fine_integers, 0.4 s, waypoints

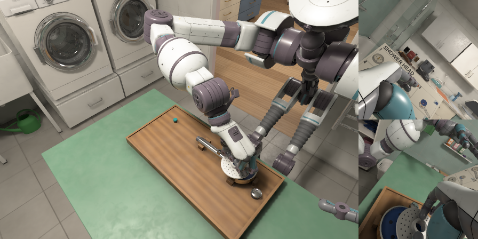R 636 45 95, 1 4 -100, 20 98 4, 15, tips 24 33 133, 26 81 135, 9 55 79. L 759 310 276, 49 -85 -19, -87 -49 -7, 119, tips 21 13 152, 30 -130 154, 6 -130 154. Camera 1011 208 701, -46 -52 -71, -72 70 -5
63629,4524,9522,3095,31160,673,1504,2446,3290,13322,2604,8124,13544,870,5545,7929,75876,30957,27601,17419,-10876,14949,11900,2136,1349,15194,2993,-12956,15361,577,-13007,15449

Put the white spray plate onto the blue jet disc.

61824,5288,9447,-3896,31313,734,40,2415,3504,13169,2678,7663,13358,867,5544,7958,75866,30954,27607,17410,-10879,14962,11900,2132,1348,15194,2993,-12955,15362,577,-13005,15450
